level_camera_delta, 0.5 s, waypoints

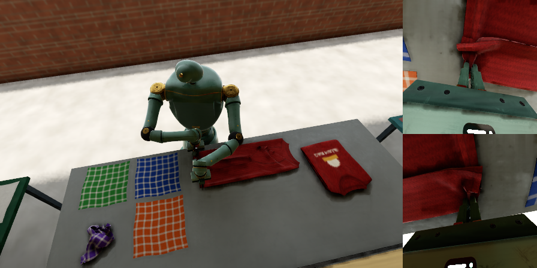R -81 1139 728, 0 100 -2, -99 0 -17, 4. L -46 1138 516, 0 100 0, 99 0 17, 7. Base. Camera 1955, -3 78 62, 100 4 0

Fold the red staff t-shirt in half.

R513462501502499500502 L515461502501501499499 B501501500
